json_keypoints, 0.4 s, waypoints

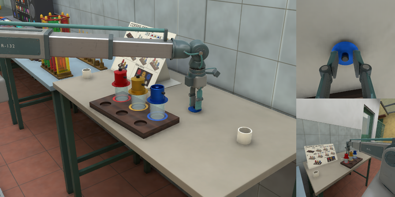R 784 -448 29, 0 1 -100, -16 -99 -1, 28. Base. Camera -68 -1295 585, 54 74 -41, 81 -59 -2
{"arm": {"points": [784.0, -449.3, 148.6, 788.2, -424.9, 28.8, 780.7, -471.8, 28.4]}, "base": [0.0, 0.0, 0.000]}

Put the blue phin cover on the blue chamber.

{"arm": {"points": [783.8, -449.1, 146.1, 786.4, -435.0, 26.2, 782.1, -461.6, 26.0]}}
